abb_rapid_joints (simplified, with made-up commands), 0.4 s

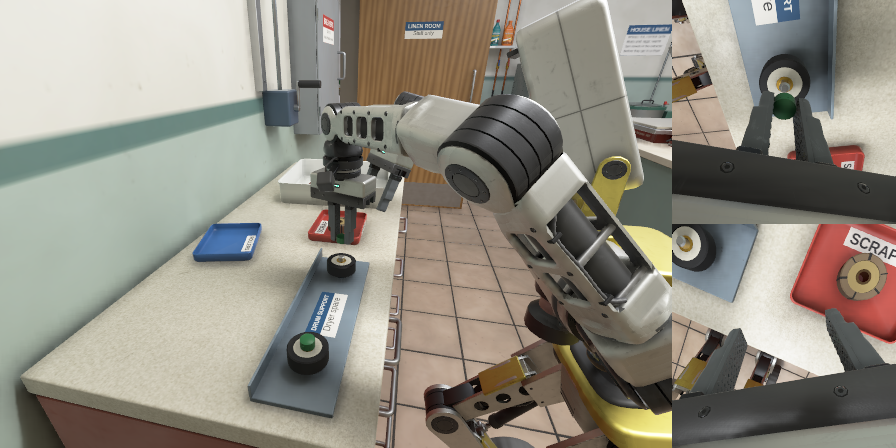R joints 131 54 -94 116 -67 86 -149, 390 -167 118, 32 20 -93, 54 -84 0, 74. L joints 138 1 -121 72 -36 85 -59, 438 -13 100, 0 0 -100, 92 -39 0, 20. Torso joints 228. Base. Camera 352 544 389, 16 -89 -43, -98 -17 0
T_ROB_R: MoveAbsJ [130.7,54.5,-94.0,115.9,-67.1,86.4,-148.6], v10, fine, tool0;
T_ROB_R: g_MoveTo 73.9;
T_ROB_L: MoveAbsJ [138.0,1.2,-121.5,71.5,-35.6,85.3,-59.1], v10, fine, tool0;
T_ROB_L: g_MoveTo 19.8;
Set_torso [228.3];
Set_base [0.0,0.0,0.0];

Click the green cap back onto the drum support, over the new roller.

T_ROB_R: MoveAbsJ [130.7,54.3,-94.0,115.8,-67.1,86.5,-148.5], v10, fine, tool0;
T_ROB_L: MoveAbsJ [136.9,1.7,-122.0,73.9,-36.7,82.7,-58.3], v50, fine, tool0;
T_ROB_L: g_MoveTo 0.1;
